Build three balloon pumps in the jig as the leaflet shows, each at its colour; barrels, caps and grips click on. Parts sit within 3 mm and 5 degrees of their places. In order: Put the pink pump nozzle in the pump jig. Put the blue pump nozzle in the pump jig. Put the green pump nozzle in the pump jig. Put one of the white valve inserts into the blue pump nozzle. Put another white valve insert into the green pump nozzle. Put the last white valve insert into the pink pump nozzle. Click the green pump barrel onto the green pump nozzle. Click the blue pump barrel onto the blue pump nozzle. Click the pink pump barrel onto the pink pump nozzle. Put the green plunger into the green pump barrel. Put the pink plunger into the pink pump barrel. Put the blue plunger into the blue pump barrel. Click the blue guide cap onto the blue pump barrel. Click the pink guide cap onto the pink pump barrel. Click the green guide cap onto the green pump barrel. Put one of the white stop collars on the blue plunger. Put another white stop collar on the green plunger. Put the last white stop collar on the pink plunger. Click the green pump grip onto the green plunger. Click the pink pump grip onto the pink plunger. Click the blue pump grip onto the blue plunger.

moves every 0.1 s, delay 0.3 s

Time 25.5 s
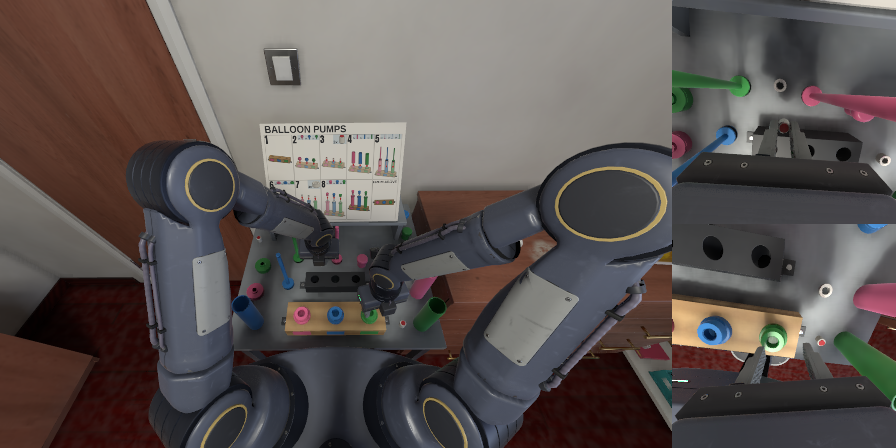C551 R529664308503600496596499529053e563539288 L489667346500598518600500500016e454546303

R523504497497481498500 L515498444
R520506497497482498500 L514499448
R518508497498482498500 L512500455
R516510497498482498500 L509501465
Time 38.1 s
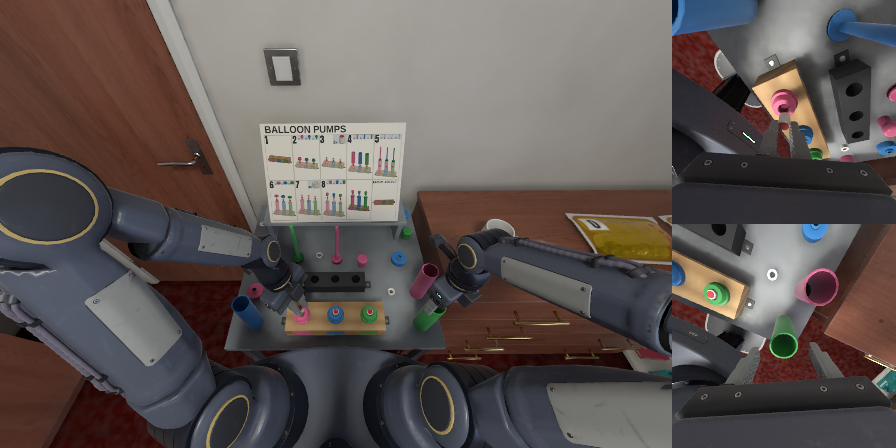C551 R562646306500600500587500550070e578536249 L476662308529594483550500587016e432539288

hold
L500500499
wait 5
L499500499
hold
hold
hold
R500505499 L499503499
R500511499501500500500 L499506499
R499520499 L499508499
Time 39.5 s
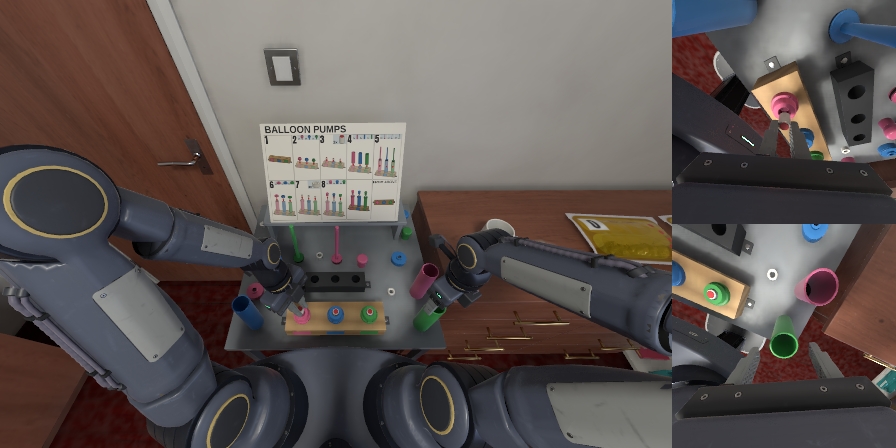C551 R562646307500600500587500550070e578536249 L476662308529594483550500587016e432540289

R499525499 L500509499
R500522499 L500509499
R500514500 L500508499
R500506499
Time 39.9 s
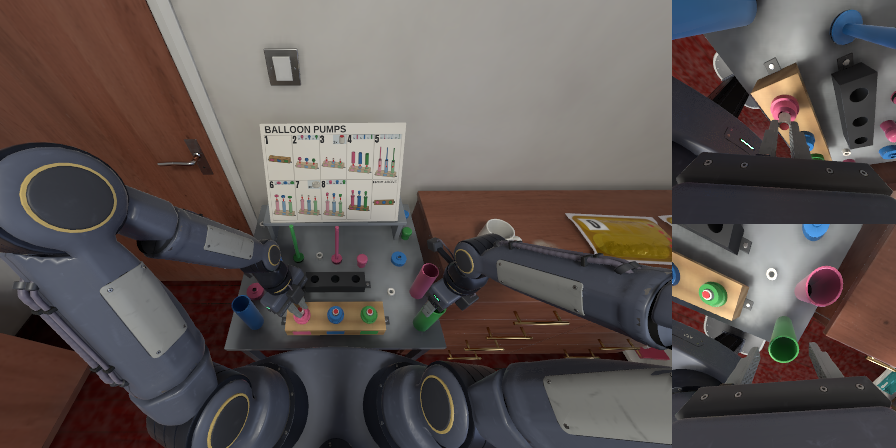C551 R562650307500600501587500550070e578536253 L476665308529594483550500587016e433541291

hold
hold
L500500499
hold
